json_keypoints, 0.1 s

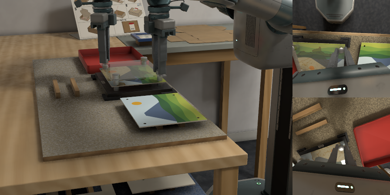R 628 -95 87, 0 -1 -100, -47 -88 1, 24. L 484 109 87, -1 0 -100, -19 98 0, 24. Base. Camera 882 1459 452, -24 -92 -31, -97 26 -1
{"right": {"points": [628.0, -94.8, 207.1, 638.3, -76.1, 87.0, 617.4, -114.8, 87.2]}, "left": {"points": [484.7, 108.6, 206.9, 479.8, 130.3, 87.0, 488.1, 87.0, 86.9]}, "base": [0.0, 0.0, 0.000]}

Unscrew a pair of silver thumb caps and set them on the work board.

{"right": {"points": [628.1, -95.0, 207.0, 624.5, -76.4, 87.0, 630.2, -113.9, 87.0]}, "left": {"points": [483.7, 107.2, 207.0, 469.4, 120.4, 87.1, 497.5, 94.9, 86.9]}, "base": [0.0, 0.1, 0.000]}
